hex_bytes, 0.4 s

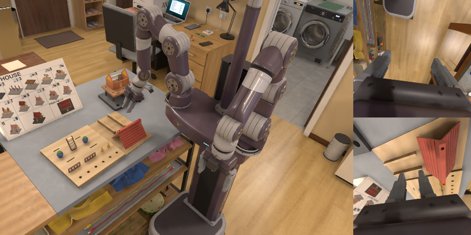R -165 872 1128, -35 93 -10, 61 15 -78, 30. L 206 715 581, -1 100 0, 73 0 -68, 94. Base. Camera 1013, 7 63 78, 99 -11 0

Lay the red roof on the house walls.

6C2B3084B5D66086E7ADE800800800800800800000800800800
